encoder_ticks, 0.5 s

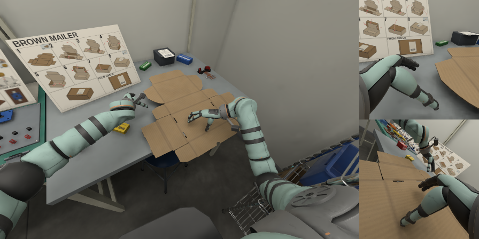R joints 18 29 19 108 110 -105 -6, 463 -277 824, 7 35 -93, 60 73 32, 79, tips 13 -7 104, 18 85 105, 4 85 105. L joints 72 20 -59 73 27 -63 137, 681 -55 842, 38 -61 -70, -88 -46 -7, 81, tips 12 11 103, 18 -89 104, 3 -90 105. Torso joints 183. Base. Head -22 40. Camera 176 -32 1295, 57 -29 -77, -37 -93 8
2248,2384,2262,3278,3304,855,1976,79,13,-7,104,18,85,105,4,85,105,2864,2281,1372,2875,2357,1329,3611,81,12,11,103,18,-89,104,3,-90,105,183,0,0,2048,1797,2502

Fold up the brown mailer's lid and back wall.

2247,2378,2257,3268,3301,857,1969,79,13,-7,105,18,86,105,4,85,105,2963,2117,1335,2569,2308,1514,3582,81,13,11,104,18,-89,104,3,-89,105,183,0,0,2048,1797,2502
